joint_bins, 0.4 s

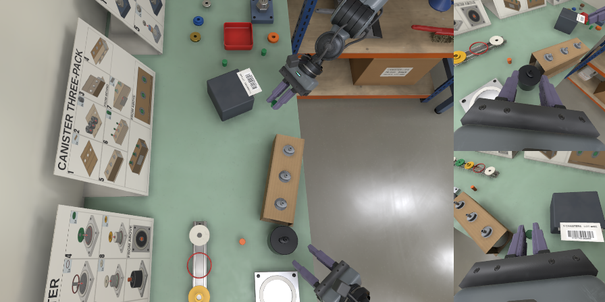R joints 104 47 -111 106 -32 -7 -75, 612 -113 127, 54 49 -68, 67 -74 0, 16. L joints 38 88 -44 122 -32 5 -98, 510 305 136, 61 -54 -57, -66 -75 0, 44. Torso joints 371. Base. Camera 720 333 954, 1 -32 -95, -99 -11 3

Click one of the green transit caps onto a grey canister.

124 88 136 136 115 91 171 0 127 128 127 128 129 128 127 119 130 128 128 128
